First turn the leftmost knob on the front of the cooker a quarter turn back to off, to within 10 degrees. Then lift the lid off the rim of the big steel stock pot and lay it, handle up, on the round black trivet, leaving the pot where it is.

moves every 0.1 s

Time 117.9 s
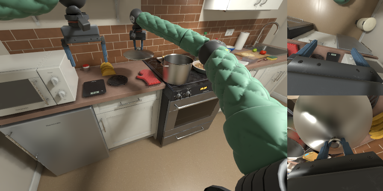C538 R486567479502597526400500506040e579541380 L445545358500600500407500464110e344508285

R454518494e454510508
R456521494e456511506
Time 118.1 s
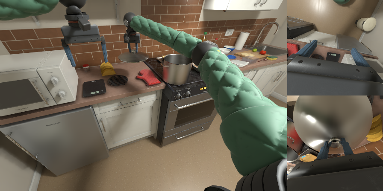C538 R476572478502597526400500506040e572542382 L445545358500600500407500464110e344508285

R457524494
R460527494
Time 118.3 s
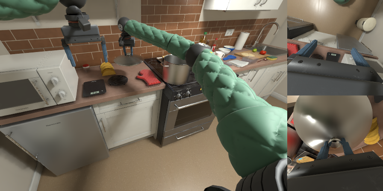C538 R467578477502597526400500506040e565544382 L445545358500600500407500464110e344508285

R461530494
R461529495
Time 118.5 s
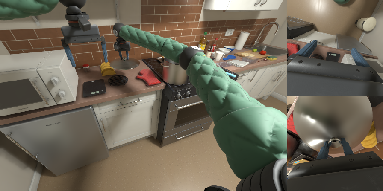C538 R460584476502597526400500506040e558548383 L445545358500600500407500464110e344508285

R463528495
R466527494e457515499
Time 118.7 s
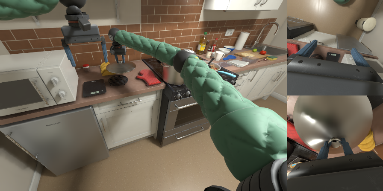C538 R450592475502597526400500506040e551552383 L446545358500600500407500464110e345508285

R474520495e463509499
R483512497
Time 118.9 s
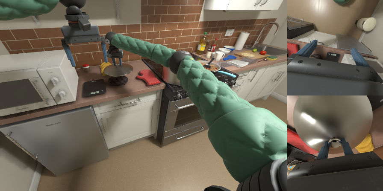C538 R445597475502597526400500506040e546553383 L446545358500600500407500464110e345508285

R492504497
R499499498
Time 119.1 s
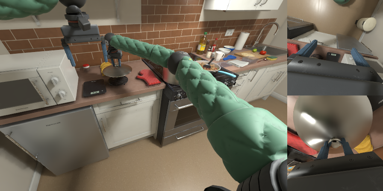C538 R444598474502597526400500506040e544554383 L446545358500600500407500464110e345508285

hold
hold
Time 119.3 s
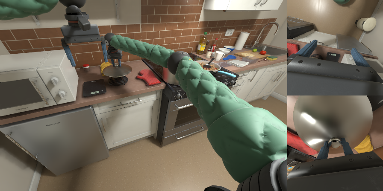C538 R444598474502597526400500506040e544554383 L446545358500600500407500464110e345508285

hold
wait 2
R503498499
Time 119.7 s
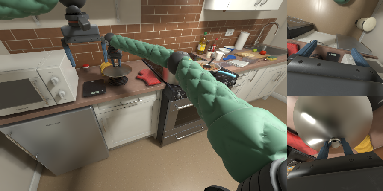C538 R444598474502597526400500506040e544554383 L445545358500600500407500464110e345508285

hold
hold
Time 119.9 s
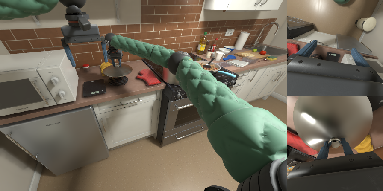C538 R444598475502597526400500506040e544554383 L446545358500600500407500464110e345508285

hold
hold
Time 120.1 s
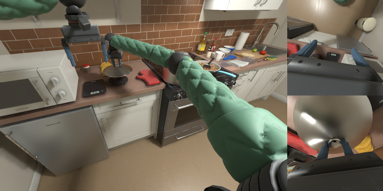C538 R444598475502597526400500506040e544554383 L446545358500600500407500464110e345508285

R500507499
R500518499
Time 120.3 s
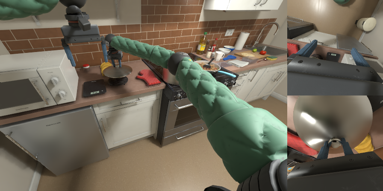C538 R444600475502597526400500506040e544555383 L446545358500600500407500464110e345508286

R500531499
R500536499
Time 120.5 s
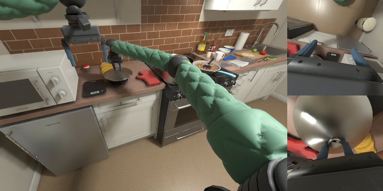C538 R444609475502597526400500506040e544559383 L445545358500600500407500464110e345508286

R500531498
R500522498e484514498
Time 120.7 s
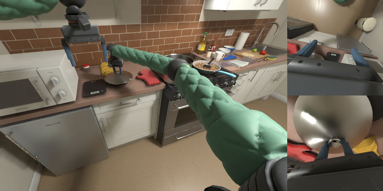C538 R444616475502597526400500506040e544563382 L446545358500600500407500464110e345508285

R500513498e485508498
R500509498
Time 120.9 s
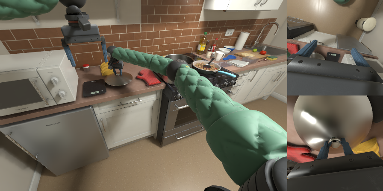C538 R444619475502597526400500506040e544564382 L446545358500600500407500464110e345508285

R501504498
hold
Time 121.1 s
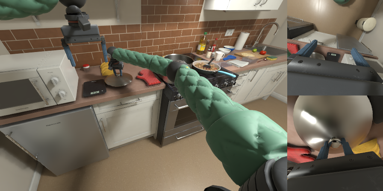C538 R444620475502597526400500506040e544564382 L446545358500600500407500464110e345508286

hold
R500500499500500500526
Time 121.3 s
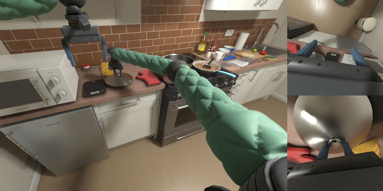C538 R444620475502597526400500506040e544565382 L445545358500600500407500464110e344508286

hold
hold
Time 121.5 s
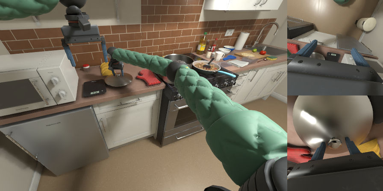C538 R444620475502597526400500506066e544565382 L445545358500600500407500464110e344508286

hold
R500497498
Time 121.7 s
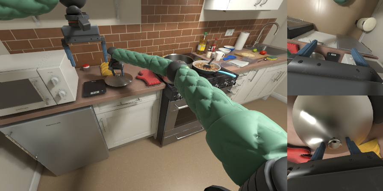C538 R444620475502597526400500506066e544565382 L445545358500600500407500464110e345508286

R501490498
R501481498
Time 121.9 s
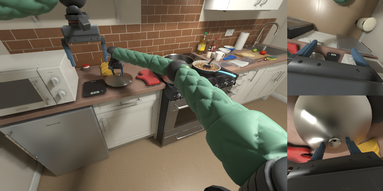C538 R444618475502597526400500506066e544564382 L446545358500600500407500464110e345508285

R501470498
R501462497
